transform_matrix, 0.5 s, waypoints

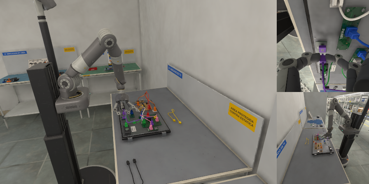R 406 39 77, -3 -31 -95, 100 -10 0, 9, tips 0 -18 157, 30 126 156, 0 15 159, -30 126 156. Base. Camera 302 -1188 739, 18 92 -36, 98 -21 -6
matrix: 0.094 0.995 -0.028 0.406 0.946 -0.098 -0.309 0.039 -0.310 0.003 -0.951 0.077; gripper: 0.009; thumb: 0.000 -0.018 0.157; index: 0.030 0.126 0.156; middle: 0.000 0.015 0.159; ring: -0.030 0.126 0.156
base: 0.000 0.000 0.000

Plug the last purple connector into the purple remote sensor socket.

matrix: 0.046 0.998 0.051 0.405 0.997 -0.049 0.062 0.021 0.065 0.048 -0.997 0.084; gripper: 0.000; thumb: 0.000 -0.005 0.151; middle: 0.000 -0.007 0.147
